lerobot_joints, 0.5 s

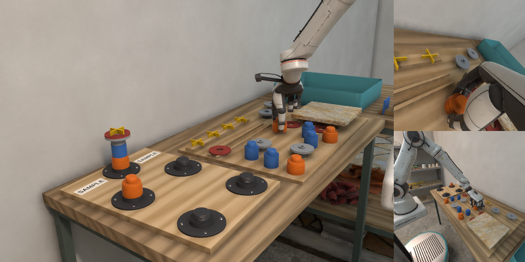R joints 25 29 113 -77 29 96, 581 -323 867, 1 0 -100, 41 -91 0, 46, tips 21 29 176, 34 96 179, 9 97 178, -14 57 89, -30 57 80. Torso joints 541. Base. Camera 151 1050 1355, 47 -81 -34, -87 -49 -4
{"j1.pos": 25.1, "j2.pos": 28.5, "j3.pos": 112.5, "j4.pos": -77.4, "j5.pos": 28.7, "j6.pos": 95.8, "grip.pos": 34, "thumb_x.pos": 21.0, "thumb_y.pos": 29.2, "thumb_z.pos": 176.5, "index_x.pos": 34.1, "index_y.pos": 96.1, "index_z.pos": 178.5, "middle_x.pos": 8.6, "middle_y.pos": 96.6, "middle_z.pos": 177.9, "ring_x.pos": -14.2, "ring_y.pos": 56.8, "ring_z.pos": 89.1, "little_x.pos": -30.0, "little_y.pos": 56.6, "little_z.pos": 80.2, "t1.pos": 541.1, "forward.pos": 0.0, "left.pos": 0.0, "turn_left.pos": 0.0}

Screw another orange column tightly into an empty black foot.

{"j1.pos": 19.6, "j2.pos": 17.6, "j3.pos": 118.0, "j4.pos": -66.9, "j5.pos": 31.2, "j6.pos": 82.4, "grip.pos": 23, "thumb_x.pos": 23.0, "thumb_y.pos": 45.7, "thumb_z.pos": 173.6, "index_x.pos": 33.1, "index_y.pos": 86.0, "index_z.pos": 176.4, "middle_x.pos": 8.2, "middle_y.pos": 89.6, "middle_z.pos": 175.8, "ring_x.pos": -13.9, "ring_y.pos": 58.5, "ring_z.pos": 81.5, "little_x.pos": -30.0, "little_y.pos": 58.8, "little_z.pos": 74.1, "t1.pos": 541.1, "forward.pos": -0.1, "left.pos": 0.0, "turn_left.pos": 0.0}
